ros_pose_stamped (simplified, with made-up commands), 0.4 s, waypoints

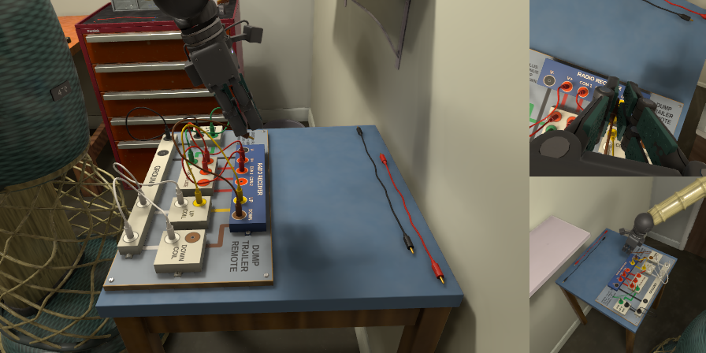R 666 -111 185, 33 11 -94, 30 -95 0, 10. Camera 850 -690 493, -21 79 -58, 97 23 -3
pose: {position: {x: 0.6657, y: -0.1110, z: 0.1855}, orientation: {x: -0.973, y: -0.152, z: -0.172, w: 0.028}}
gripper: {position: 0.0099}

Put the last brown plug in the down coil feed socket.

pose: {position: {x: 0.6307, y: -0.1923, z: 0.1811}, orientation: {x: -0.988, y: -0.139, z: 0.062, w: -0.007}}
gripper: {position: 0.0000}
